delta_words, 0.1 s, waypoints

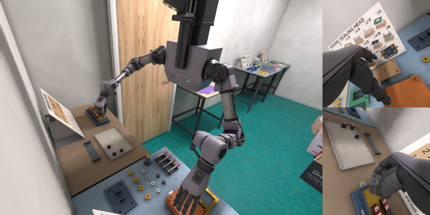R -402 696 1015, 0 100 -1, -22 -1 -98, 20, tips 15 29 124, 22 65 125, 5 62 125, -12 43 56, -28 40 51. L 148 596 344, 0 100 0, 69 0 72, 96, tips 15 12 123, 26 -105 124, 5 -106 125, -16 -106 122, -40 -102 103. Base. Camera 795, 4 51 86, 100 -8 0

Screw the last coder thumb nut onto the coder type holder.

R left 31 down 4 away 12 cw 1 close 14t501509498i500496499m500498500r500499501l500500500 L right 0 B500500500
